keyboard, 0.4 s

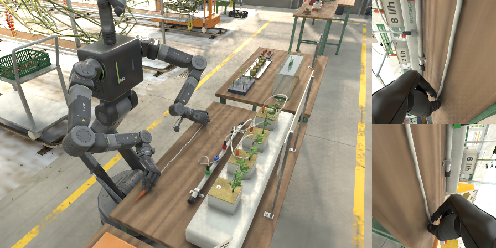R -185 904 851, -36 64 -68, 88 0 -47, 0, tips 15 38 125, 16 56 127, 6 44 71, -10 40 63, -21 39 57. L 98 905 1368, 35 63 69, -89 1 45, 0, tips 14 -37 125, 16 -55 127, 6 -44 71, -10 -41 63, -22 -40 57. Base. Camera 917, -1 56 83, 100 1 0

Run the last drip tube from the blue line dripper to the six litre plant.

R> r10 w1 L> a1 r9 s2
